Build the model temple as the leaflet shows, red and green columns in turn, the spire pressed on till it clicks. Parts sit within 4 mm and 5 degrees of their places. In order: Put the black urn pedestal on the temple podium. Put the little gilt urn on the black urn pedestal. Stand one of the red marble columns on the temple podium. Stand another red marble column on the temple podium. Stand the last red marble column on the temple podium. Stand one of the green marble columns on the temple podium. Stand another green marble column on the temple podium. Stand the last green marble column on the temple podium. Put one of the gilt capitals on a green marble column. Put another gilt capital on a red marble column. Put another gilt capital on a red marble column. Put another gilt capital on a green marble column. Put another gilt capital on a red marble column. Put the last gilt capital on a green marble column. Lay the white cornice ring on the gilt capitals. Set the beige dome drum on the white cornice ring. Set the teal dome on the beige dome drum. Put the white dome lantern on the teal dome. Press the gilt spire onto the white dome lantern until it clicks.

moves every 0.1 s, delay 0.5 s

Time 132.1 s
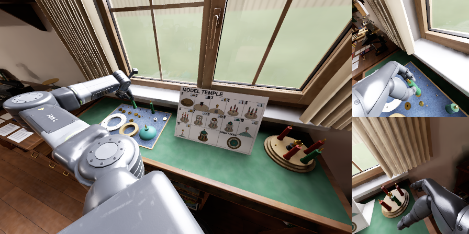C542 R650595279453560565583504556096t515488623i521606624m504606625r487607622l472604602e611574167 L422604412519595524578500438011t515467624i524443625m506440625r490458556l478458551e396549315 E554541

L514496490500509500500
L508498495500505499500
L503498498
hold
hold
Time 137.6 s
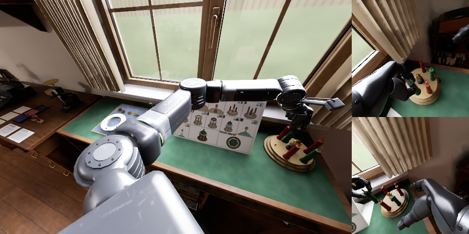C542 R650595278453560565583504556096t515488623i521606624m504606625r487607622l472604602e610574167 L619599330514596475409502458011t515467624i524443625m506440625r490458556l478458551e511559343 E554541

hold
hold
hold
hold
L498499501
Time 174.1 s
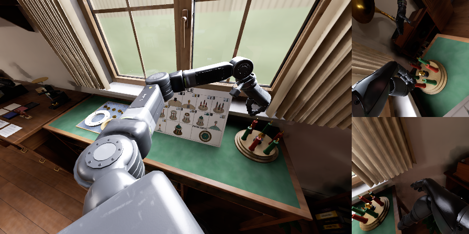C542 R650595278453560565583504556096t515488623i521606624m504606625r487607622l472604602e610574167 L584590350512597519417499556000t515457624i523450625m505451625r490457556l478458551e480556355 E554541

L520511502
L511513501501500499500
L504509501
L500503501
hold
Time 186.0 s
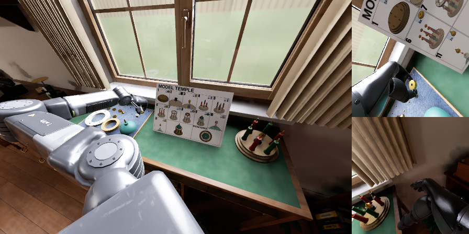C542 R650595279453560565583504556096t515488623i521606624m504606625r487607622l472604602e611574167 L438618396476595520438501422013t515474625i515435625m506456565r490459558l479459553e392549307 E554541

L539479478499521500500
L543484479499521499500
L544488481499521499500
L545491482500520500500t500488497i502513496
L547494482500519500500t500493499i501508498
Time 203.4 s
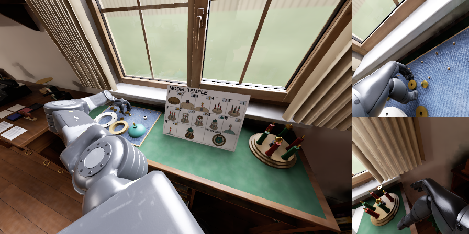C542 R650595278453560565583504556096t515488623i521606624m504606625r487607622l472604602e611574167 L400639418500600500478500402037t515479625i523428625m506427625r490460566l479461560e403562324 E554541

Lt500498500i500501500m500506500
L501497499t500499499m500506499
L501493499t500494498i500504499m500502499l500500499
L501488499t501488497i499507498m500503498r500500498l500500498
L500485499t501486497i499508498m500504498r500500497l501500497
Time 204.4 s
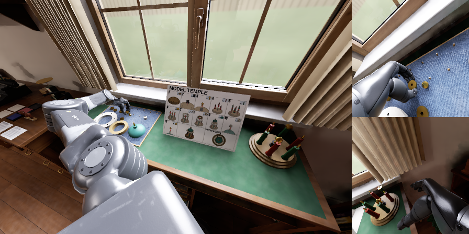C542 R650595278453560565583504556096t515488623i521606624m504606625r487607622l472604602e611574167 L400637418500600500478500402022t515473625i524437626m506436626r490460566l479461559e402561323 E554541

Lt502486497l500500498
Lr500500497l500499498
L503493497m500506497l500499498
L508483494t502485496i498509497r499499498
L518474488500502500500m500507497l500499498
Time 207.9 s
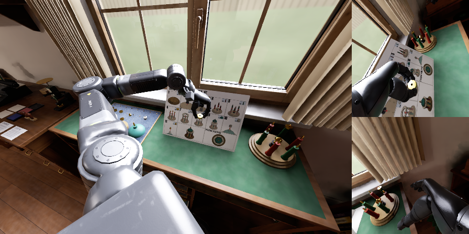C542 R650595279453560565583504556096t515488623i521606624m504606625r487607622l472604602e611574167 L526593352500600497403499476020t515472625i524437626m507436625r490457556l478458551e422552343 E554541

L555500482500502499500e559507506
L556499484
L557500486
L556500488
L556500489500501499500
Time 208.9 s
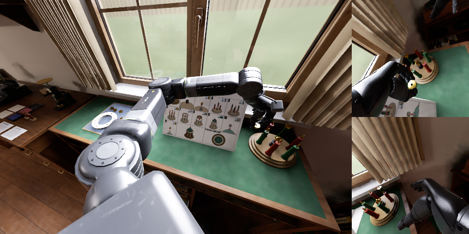C542 R650595278453560565583504556096t515488623i521606624m504606625r487607622l472604602e610573167 L583594334500600495402499480020t516472625i524437626m506437625r490457556l478458551e482561355 E554541

L552502496e547494465
L544506497501501499500e541497465
L536506498
L525510500
L516513501
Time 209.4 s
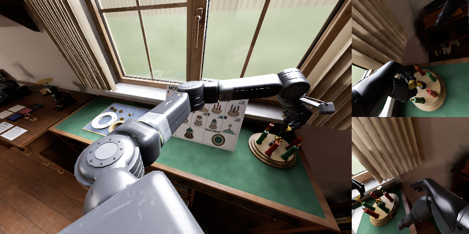C542 R650595278453560565583504556096t515488623i521606624m504606625r487607622l472604602e610574167 L613595330499600495402498482020t516472625i524437626m506437625r490457556l478458551e509561344 E554541

L508513501
L502507501
L499501501t500484496
hold
hold
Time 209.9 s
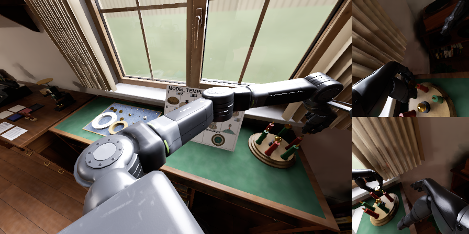C542 R649595278453560565583504556096t515488623i521606624m504606625r487607622l472604602e609574167 L632599329499600495401498483020t516472624i524437626m506437625r490457556l478458551e529558327 E554541

hold
hold
L497498501
L496498501
hold
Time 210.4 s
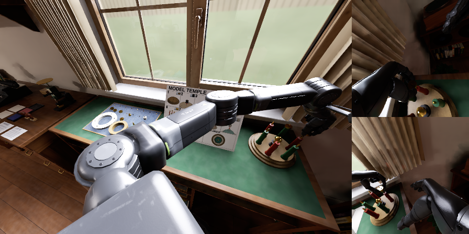C542 R649595278453560565583504556096t515488623i521606624m504606625r487607622l472604602e610573167 L634602329500600495401499483020t515472625i524438626m506436625r490457556l478458551e531560324 E554541

hold
hold
hold
hold
hold
L498500501498500499500
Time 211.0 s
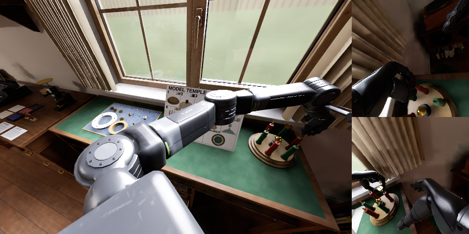C542 R650595278453560565583504556096t515488623i521606624m504606625r487607622l472604602e610574167 L633602329500600495401499483020t514472625i524438626m506436625r490457556l478458551e531560325 E554541

L498503501497500499500
L498507501497500500500
L498508500
L498510500t503484496
L498510500
L498510500
L498509500
hold
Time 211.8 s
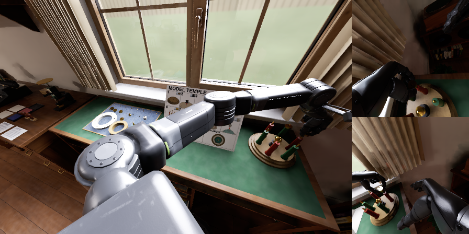C542 R650595278453560565583504556096t515488623i521606624m504606625r487607622l472604602e610573167 L633604329501600492401499483020t514472625i524438626m506436625r490457556l478458551e531561325 E554541

L498501500
hold
hold
hold
hold
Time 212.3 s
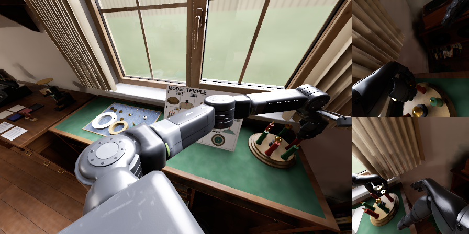C542 R650595278453560565583504556096t515488623i521606624m504606625r487607622l472604602e610574167 L633609329500600492401499483020t515472625i524438626m506437625r490457556l478458551e530564325 E554541

hold
Lt501492498i499505498m500503499
Lt500501500i500501500m500501500
L499498500i500499500m500499500
Lt500501500i500498500m500498500
Lt500501500i500498500m500497500
L498497500t500502500i500497500m500497500
L497488500t500507500i500491500m500492500r500500503l500501503
L496479501r500501504
L494475501t500503500r500502507l501502506
L491479500l500501503
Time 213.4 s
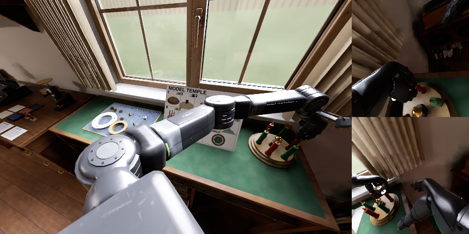C542 R650595278453560565583504556096t515488623i521606624m504606625r487607622l472604602e610574167 L633610329500600492401499483024t515475625i524436626m506435625r490457556l478458551e531564324 E554541

L493487500m501500500r500499503l500500503
L496495501r500500502l500500502
Lr500500502
Lr500501503
Lr500501501l501500501
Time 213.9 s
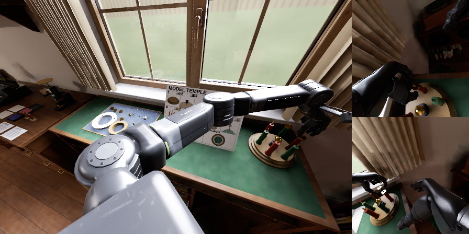C542 R649595278453560565583504556096t515488623i521606624m504606625r487607622l472604602e610574167 L632603329500600492401499483039t515481625i524427626m506427625r490459560l478459554e530562326 E554541

L493494500t500504500i500496500m500495500r500501501
L483488501t500505500
L468485504l500501501e472497528
L454486505500499500500e460498536
L444490505e451500538
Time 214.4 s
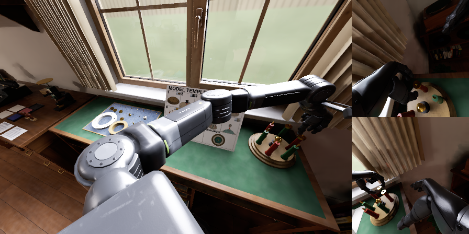C542 R650595278453560565583504556096t515488623i521606624m504606625r487607622l472604602e610574167 L631601329500600492401499483039t515480625i524426626m507427625r490459565l478460558e528561328 E554541

L440495505500499500500e450504534
L440498505
L440499506501499501500
L441498507
L440497508
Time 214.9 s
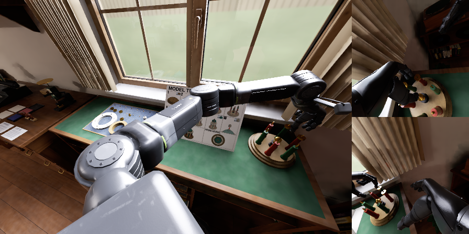C542 R650595279453560565583504556096t515488623i521606624m504606625r487607622l472604602e609574167 L620596331501600493401500483047t515484625i524422626m507422625r490460566l479461559e518560338 E554541

L440498509500499501500
L441499511
L441499513
L442499514500500501500e440492501
L442498515501499501500
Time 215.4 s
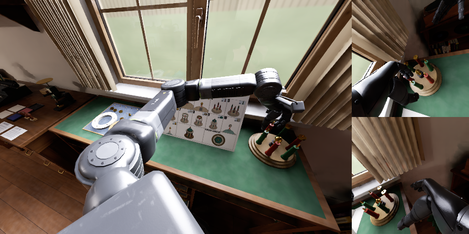C542 R650595278453560565583504556096t515488623i521606624m504606625r487607622l472604602e610574167 L591594333502600494402500481048t515485625i524422626m507422625r490460566l479461560e491562352 E554541

L443498516
L444498517500499501500
L444498520500499501500
L445498520
L445498521501499500500
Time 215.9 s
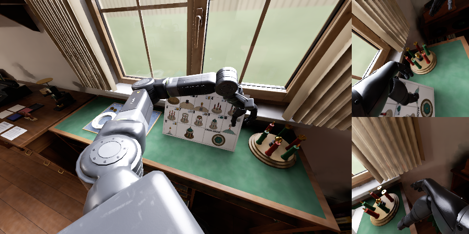C542 R650595278453560565583504556096t515488623i521606624m504606625r487607622l472604602e610574167 L562594339501600495402500480048t515485625i524422626m507422625r490460566l479461560e462561356 E554541

L446499521
L446499521501499501500
L445498522
L446498521
L445499522501499500500e466490464
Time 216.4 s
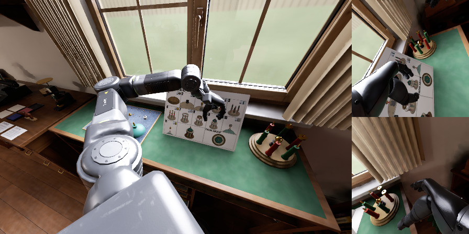C542 R650594278453560565583504556096t515488623i521606624m504606625r487607622l472604602e610574167 L533593349501600496402500478048t515485625i524422626m507422625r490460566l479461560e432555349 E554541

L446500521
L446501521501499500500
L447503521501499501500
L446505521501498501500
L447507520501497501500
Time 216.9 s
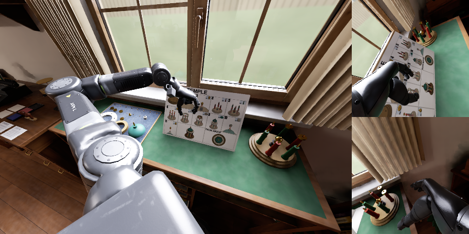C542 R650594278453560565583504556096t515488623i521606624m504606625r487607622l472604602e611574167 L506593360500600498403500477048t515485625i524422626m507422625r490460566l479461560e409547332 E554541

L447509520500495501500
L448511520500492501500
L448513519500489500500e491505482
L447515519500487500500e492507484
L449516518500487501500
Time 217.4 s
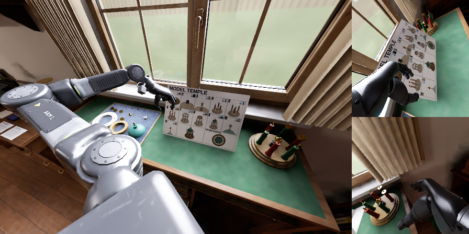C542 R650595279453560565583504556096t515488623i521606624m504606625r487607622l472604602e611574167 L478595371501600500403500475048t515485625i524422626m507422625r490460566l479461560e397545316 E554541

L449518518500488501500
L450520518501488501500
L450521518501488500500
L451521517500487501500
L450522517500487501500
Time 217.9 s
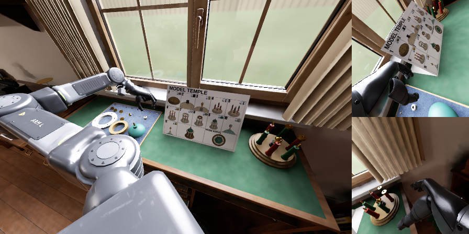C542 R650595279453560565583504556096t515488623i521606624m504606625r487607622l472604602e611574167 L451601382501600500408501460048t515485625i524422626m507422625r490460566l479461560e392547307 E554541

L451522518500488501500
L451522518501488501500
L455523516501490500500
L459525514500493501500
L469524511500497501500
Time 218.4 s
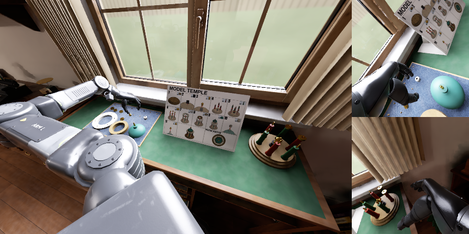C542 R650595279453560565583504556096t515488623i521606624m504606625r487607622l472604602e611574167 L425612391501600500419500441048t515485625i524422626m507422625r490460566l479461560e391551305 E554541

L481522507
L492515503
L498507501
hold
hold
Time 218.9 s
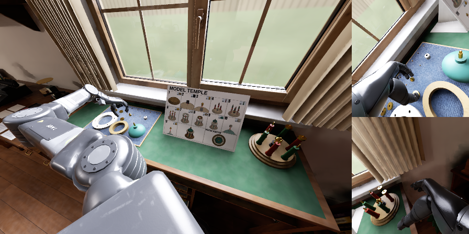C542 R650595279453560565583504556096t515488623i521606624m504606625r487607622l472604602e611574167 L401625400501600500431500427048t515485625i524422626m507422625r490460566l479461560e394559311 E554541

hold
hold
hold
L502499499
hold
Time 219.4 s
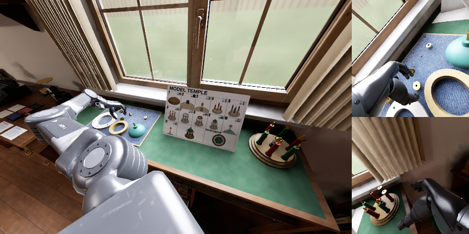C542 R650595278453560565583504556096t515488623i521606624m504606625r487607622l472604602e611574167 L396632402500600500432500427048t515485625i524422626m507422625r490460566l479461560e397564315 E554541

L502499499
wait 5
L501507500t500493500i500507500m500505500
L501515500
L501517501t500493500i500507500m500505500
L501514500t500494500i500507500m500505500
L501507500t500495500i500507500m500505500
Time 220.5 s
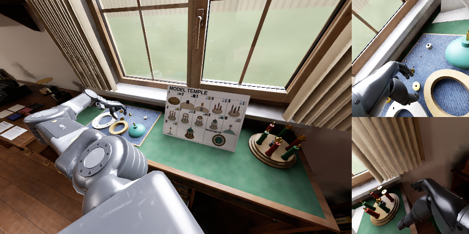C542 R650595279453560565583504556096t515488623i521606624m504606625r487607622l472604602e611574167 L396632402500600500432500427048t515485625i524422626m507422625r490460566l479461560e397564315 E554541

L501502499t500495500i500507500m500505500
Lt500494499i500507499m500505500
Lt500494499m500505500
Lt500499499i499502499m500505500
Lm500503500
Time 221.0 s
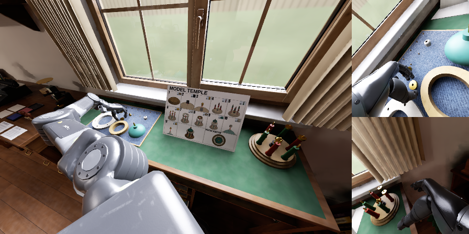C542 R650595279453560565583504556096t515488623i521606624m504606625r487607622l472604602e611574167 L396638402500600500432500427033t515477625i524431626m507428625r490460566l479461560e398567316 E554541

Lt500493499i499505499m500502499r500500499
Lt501486497i499507498m499503498r500500497l501500498
Lt502482496i499508498m499505498
Lr500500497l501500497
L501496500i499509498m500506498r500500497l501500497
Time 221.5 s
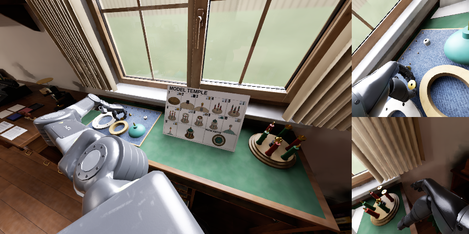C542 R650595279453560565583504556096t515488623i521606624m504606625r487607622l472604602e611574167 L396639402500600500432500427023t515473625i525437626m507435626r490460566l479461560e398568316 E554541

L501493500r500500497
L501488500i498509497m500507497r500500497l500500498
L501485499r500500497l500500498
L501485499
L501488499r500499498l500499498
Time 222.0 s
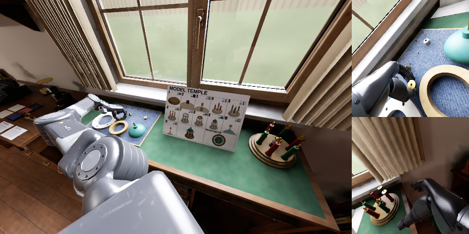C542 R650595279453560565583504556096t515488623i521606624m504606625r487607622l472604602e611574167 L396639402500600500432500427020t515472624i524438626m506435625r490460563l479461557e398568316 E554541

hold
L500497500
L501498500t501485496r499499499l500499499
hold
hold
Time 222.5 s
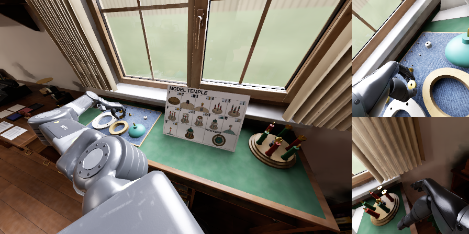C542 R650595279453560565583504556096t515488623i521606624m504606625r487607622l472604602e611574167 L396634402500600500432500427020t515472625i524438626m506436625r490461559l479461554e397565315 E554541

L506488497r500499499l500499499
L514477495
L528469490500502500500
L540468485500504500500t502485496r500498499e489476480
L548470482500506500500e491476483
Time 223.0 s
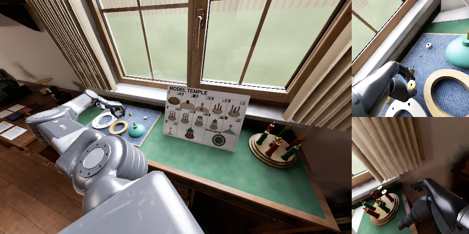C542 R650595278453560565583504556096t515488623i521606624m504606625r487607622l472604602e611574167 L396633402500600500432500427020t514472625i524438626m506436625r490459557l478459552e397564315 E554541

L551473481499508500500e494481486
L552475482499510499500e497484492
L553476482500511499500
L553476481500510499500
L553475481500510499500
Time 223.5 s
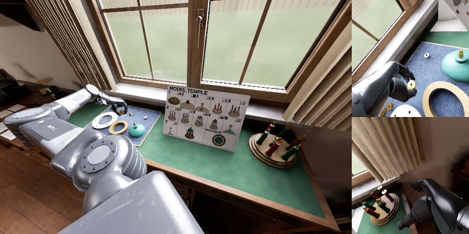C542 R650595278453560565583504556096t515488623i521606624m504606625r487607622l472604602e611574167 L406622398500600500430500428020t514472625i524438626m506436625r490458556l478458551e393557308 E554541

L553476480499510500500
L554478480499510500500
L553480480499510499500
L554481480500510499500
L555483478500510500500
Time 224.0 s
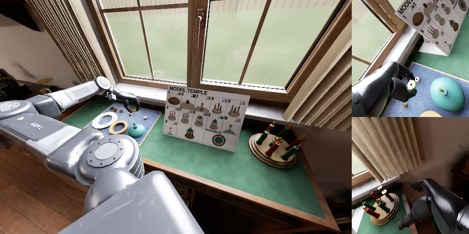C542 R650595279453560565583504556096t515488623i521606624m504606625r487607622l472604602e611574167 L432610389500600500419500441020t514472625i524438626m506436625r490457556l478458551e391548304 E554541

L555486478500510500500
L554489477499510499500
L555490477499510499500
L555492477500510500500
L556494476500510500500
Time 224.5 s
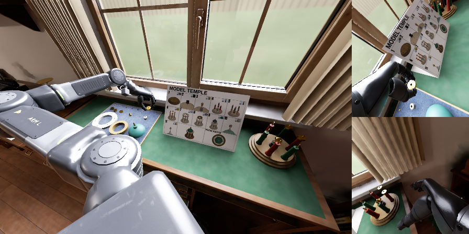C542 R650595279453560565583504556096t515488623i521606624m504606625r487607622l472604602e611574167 L458599379500600499410500456020t514472625i524438626m506436625r490457556l478458551e393543307 E554541

L555497475500510499500
L554498475500510499500
L554499475500510499500
L555499475500509499500
L555500475
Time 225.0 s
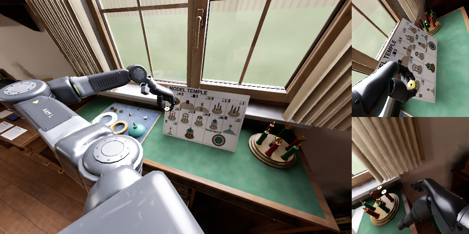C542 R650595279453560565583504556096t515488623i521606624m504606625r487607622l472604602e611574167 L486594368500600499404499472020t514472625i524438626m506436625r490457556l478458551e399542319 E554541

L555500475500500500500
L554499475500497500500
L554499475500496500500
L556499477500496499500e561516524
L556500480500496499500
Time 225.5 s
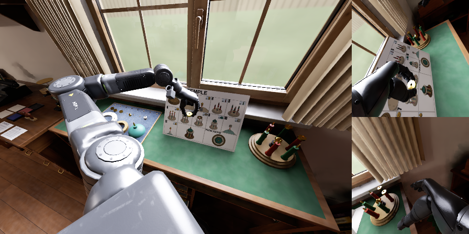C542 R650595279453560565583504556096t515488623i521606624m504606625r487607622l472604602e611574167 L514593355500600499401500489020t514472625i524438626m506436625r490457556l478458551e414549337 E554541

L556499484500496500500
L557500486500496500500
L558500491500496500500
L558500497501496499500
L558501503501496499500
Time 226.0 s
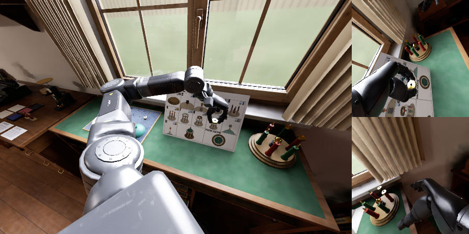C542 R650595279453560565583504556096t515488623i521606624m504606625r487607622l472604602e610574167 L542594343500600498401500486020t514472625i524438626m506436625r490457556l478458551e441559352 E554541

L558501508500496499500
L556501514500496499500e551497488
L555502519500496499500
L552503521501496499500
L548505520501497499500
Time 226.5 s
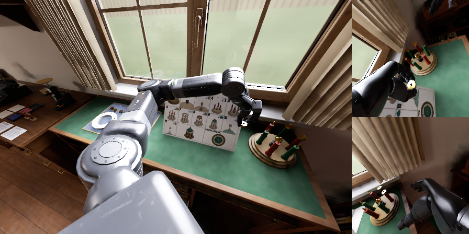C542 R650595278453560565583504556096t515488623i521606624m504606625r487607622l472604602e610574167 L571594337500600498402499479020t514472625i524438626m506436625r490457556l478458551e473564356 E554541

L540506517501498499500
L530508514
L520512510
L512515508
L504511505
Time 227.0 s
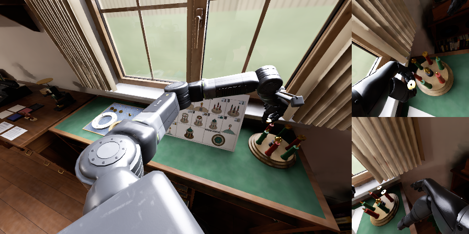C542 R650595278453560565583504556096t515488623i521606624m504606625r487607622l472604602e610574167 L600596344500600497404499472020t514472625i524438626m506436625r490457556l478458551e500563349 E554541

L500504502500500499500
hold
hold
hold
hold
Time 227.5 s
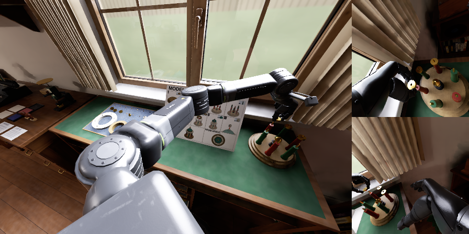C542 R650595278453560565583504556096t515488623i521606624m504606625r487607622l472604602e610574167 L615601350500600497404499471020t514472625i524438626m506436625r490457556l478458551e514564341 E554541

L497498501
L496498502
Lt503484495m500506498
hold
L499499499
hold
